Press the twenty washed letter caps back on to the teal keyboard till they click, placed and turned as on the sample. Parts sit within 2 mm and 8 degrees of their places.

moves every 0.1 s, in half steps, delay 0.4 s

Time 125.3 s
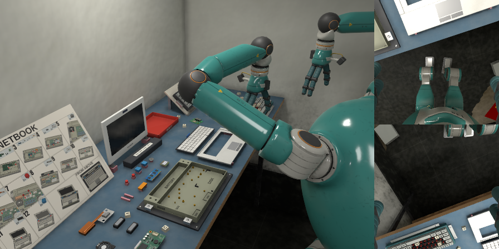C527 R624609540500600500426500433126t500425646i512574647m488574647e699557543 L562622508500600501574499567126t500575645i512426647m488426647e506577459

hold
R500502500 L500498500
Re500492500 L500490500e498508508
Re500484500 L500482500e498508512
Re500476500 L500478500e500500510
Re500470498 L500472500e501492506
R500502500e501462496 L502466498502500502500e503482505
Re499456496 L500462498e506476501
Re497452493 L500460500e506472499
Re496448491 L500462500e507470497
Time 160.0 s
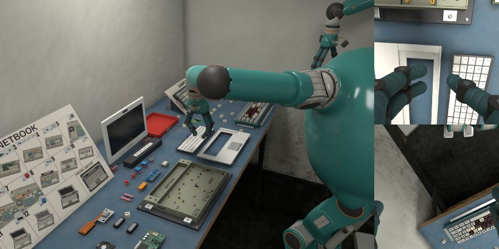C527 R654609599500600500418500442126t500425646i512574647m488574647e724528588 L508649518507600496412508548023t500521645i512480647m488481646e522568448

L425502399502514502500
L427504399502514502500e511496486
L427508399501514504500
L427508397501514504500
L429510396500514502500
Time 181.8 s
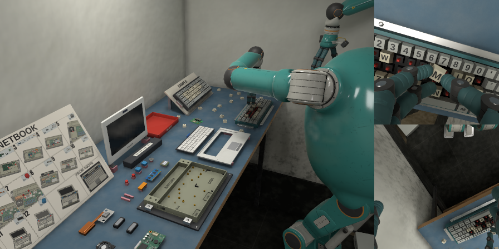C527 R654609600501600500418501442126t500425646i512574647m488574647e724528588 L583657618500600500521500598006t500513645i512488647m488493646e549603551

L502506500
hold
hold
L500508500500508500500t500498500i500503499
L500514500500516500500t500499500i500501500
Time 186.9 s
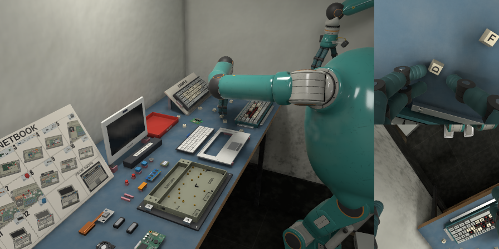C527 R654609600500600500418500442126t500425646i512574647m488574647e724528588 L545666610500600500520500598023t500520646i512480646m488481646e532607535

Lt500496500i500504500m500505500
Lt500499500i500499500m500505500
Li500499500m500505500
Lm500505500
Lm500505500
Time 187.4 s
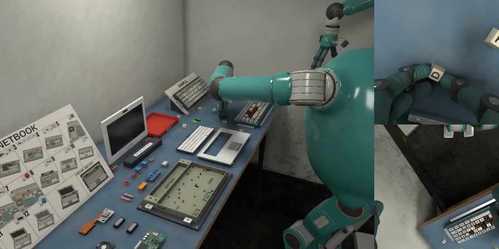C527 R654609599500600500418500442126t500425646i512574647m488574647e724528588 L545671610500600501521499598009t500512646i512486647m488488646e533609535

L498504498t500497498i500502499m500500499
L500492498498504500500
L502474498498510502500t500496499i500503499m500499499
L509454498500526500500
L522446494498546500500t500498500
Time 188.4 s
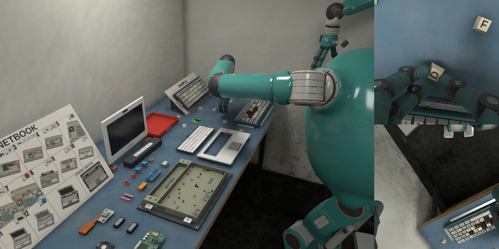C527 R654609599501600500418501442126t500425646i512574647m488574647e724528588 L548662609500600500540500592004t500510645i512485647m488493646e531604535

L575502483498570498500
L568506485498566498500
L558512487500558500500
L538518491500544500500
L517522495500530500500
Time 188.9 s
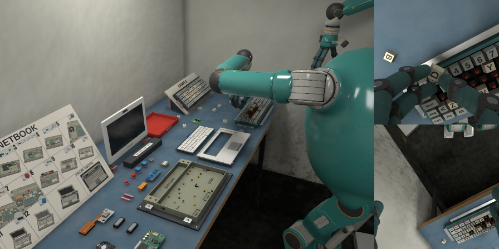C527 R654609600501600500418500442126t500425646i512574647m488574647e724528588 L567657604500600500589500546004t500511645i512485647m488493646e533602537

L504516499500516498500
hold
hold
L500508502500506500500i500502499
L498514502500514500500t500499500i500501500
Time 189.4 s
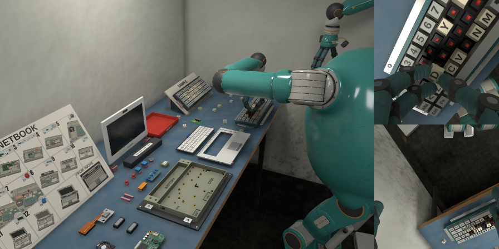C527 R654609600501600500418501442126t500425646i512574647m488574647e724528588 L580661601499600500600501498004t500511645i512485647m488493646e536604540

L498512500t500501500i500499500m500499500
Lt500502500i500498500m500497500
Lt500504500i500497500m500496500
L500500502499500504500t500505500i500496500m500495500
L494494507500500518500t500510500i500494500m500490501
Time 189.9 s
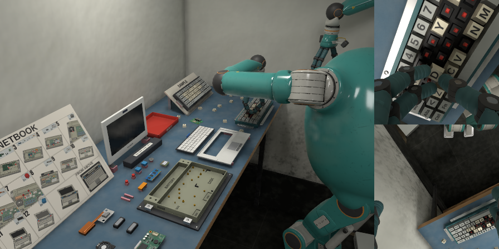C527 R654609600501600500418500442126t500425646i512574647m488574647e724528588 L580663602500600500600500491005t500511646i512485647m488493646e536605540

L491488513504500531500t500511500i500497500
L494490511503500525500t500506500i500501500
Lt500501500i500502500m500497500
hold
Lm500499500
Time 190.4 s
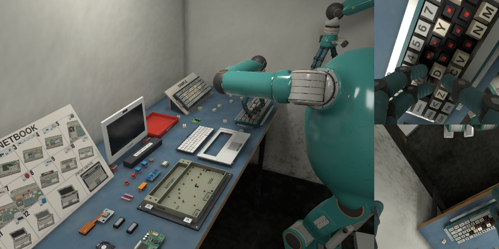C527 R654609599501600500418501442126t500425646i512574647m488574647e724528588 L579663602494600500599506491015t500516645i512480647m488487646e537603542

L498500500t500499500
L488502500
L480504500
L484506499
L496510499
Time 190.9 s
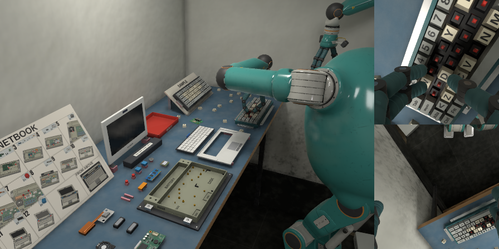C527 R654609600501600500418501442126t500425646i512574647m488574647e724528588 L578662604483599502598517491023t500521645i512480647m488481646e539601544

L502522500
L502536500t500501501
L498534500
Lt500506504
L490528500t500509505
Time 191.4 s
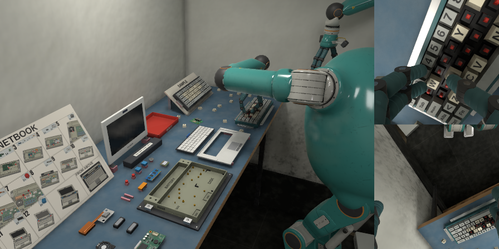C527 R654609599500600500418500442126t500425646i512574647m488574647e724528588 L575663603484599502598516491021t500519644i512480647m488481646e538602543

Lt500511506
L488524500t500512506
L488508500t500514507
L482488498498492502500t500514507
L459474490498478498500t500513505
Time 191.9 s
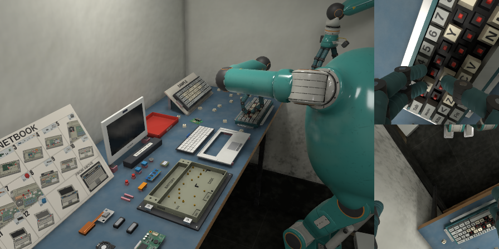C527 R654609599501600500418500442126t500425646i512574647m488574647e724528589 L577664603485599502598515491016t500514642i512480647m488481646e539602543

L437466479502466492500t500509502e461492459
L414474472502456488500t500497498e450498443
L402494470500452488500t500493497
L409518473502452488500t500492497
L429530479504458491500
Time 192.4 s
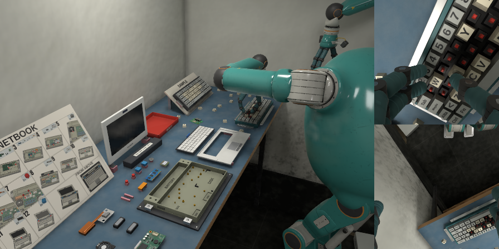C527 R654609600501600500418500442126t500425646i512574647m488574647e724529589 L572661603486599500599514498029t500527649i512481647m488481646e536601541

L458538487504468493500
L485536495503478495500
L498524500500488498500
L500508500
L500502500500500500500
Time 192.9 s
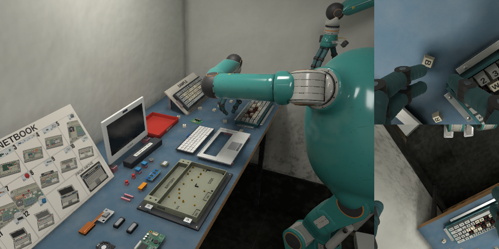C527 R654609600500600500418500442126t500425646i512574647m488574647e724528588 L549661596497600499592503539024t500521646i512481647m488481646e524602526

hold
L500502500t500496500i500505500m500504500
L500514498t500495500
L500528498500502500500t500495500i500506500m500504500
L500526498t500495500i500506500m500504500
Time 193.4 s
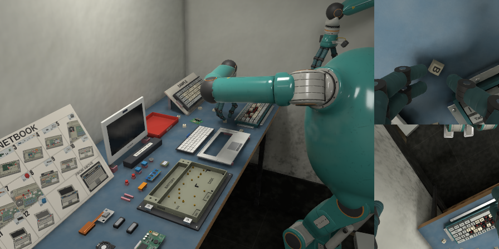C527 R654609600500600500418500442126t500425646i512574647m488574647e724528588 L547666595500600500587500549023t500521646i512481647m488481646e524605524

L500516500t500495500i500506500m500504500
L500508500t500495500i500506500m500504500
L500506500t500501500i500501499m500505500
Lt500501499m500505500
Lm500505500
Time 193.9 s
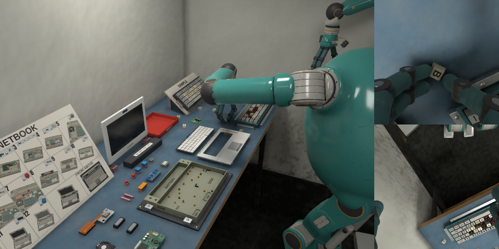C527 R654609600501600500418501442126t500425646i512574647m488574647e724528588 L547670595500600500587500548011t500514646i512487647m488486646e524608523

Li500501500m500505500
Lt500499500i500501500m500500499
L500502500t500498500i500502500m500499500
L500492500500496500500m500500499
L502480500500488500500
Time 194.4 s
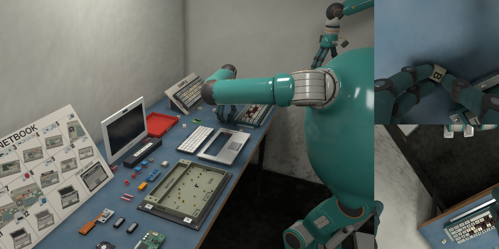C527 R654609599501600500418501442126t500425646i512574647m488574647e724528588 L547671595500600500587500548007t500514645i512488646m488492647e524608523

L505464503500468500500m500501500
L511456504500446500500
L526458511500428500500
L541466519500420502500
L551476523500416502500
L554486523502414500500
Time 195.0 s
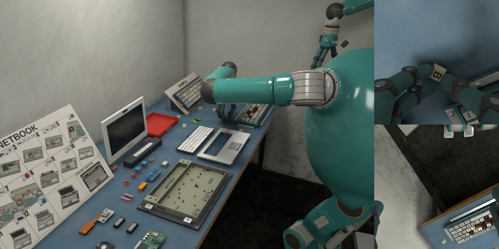C527 R654609600501600500418501442126t500425646i512574647m488574647e724528588 L547665595500600500578500563006t500514645i512488647m488493646e524605524

L554492523502414500500
L554494525500414500500
L556496526500414500500
L556498524500414502500
L556500524502414502500
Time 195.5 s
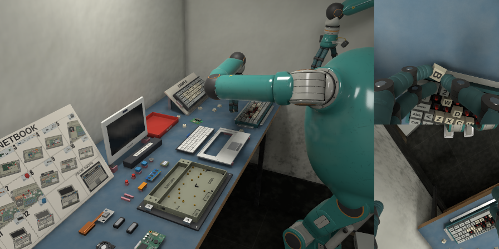C527 R654609600501600500418501442126t500425646i512574647m488574647e724528588 L560658600500600500512500599006t500514645i512488647m488493646e530605533

L554500525502414500500e542518533
L554502525502414500500
L554506523502414500500
L549510520500422500500
L541512519500432500500
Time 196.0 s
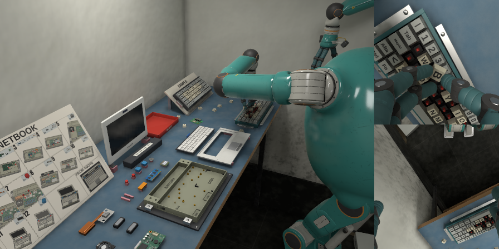C527 R654609600501600500418501442126t500425646i512574647m488574647e724528588 L575657607500600500436500577006t500514645i512488647m488493646e540609543

L526516513502446500500
L511518506502462500500
L504512501500480500500i500503499
hold
hold
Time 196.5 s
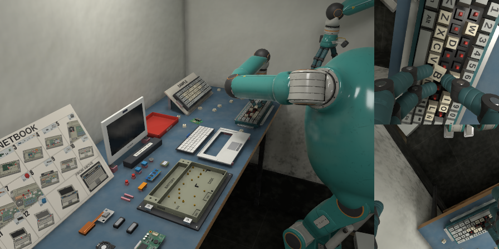C527 R654609600501600500418501442126t500425646i512574647m488574647e724528588 L588659613500600500401500515006t500514645i512488647m488493646e550612549

hold
L498508500500508500500i500502500
L498514500500516500500t500499500i500499500
L500512500500512500500t500502500i500498500m500498500
Lt500503500i500497500m500497500
